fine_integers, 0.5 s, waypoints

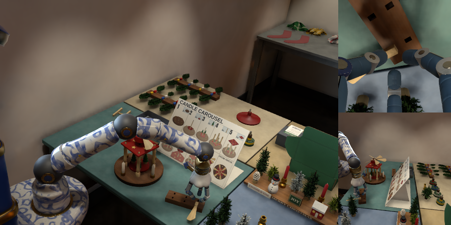R 508 -400 814, 6 1 -100, 77 -64 4, 22, tips 0 -19 147, 17 10 146, -16 9 146. Base. Camera -565 -992 1937, 69 51 -51, 63 -77 9
50773,-39970,81362,28303,13257,930,2176,0,-1875,14657,1671,968,14624,-1624,902,14647,0,0,0

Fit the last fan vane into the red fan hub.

50646,-39914,77937,28338,13271,805,2182,0,-1817,14658,1617,945,14621,-1576,910,14659,12,8,0
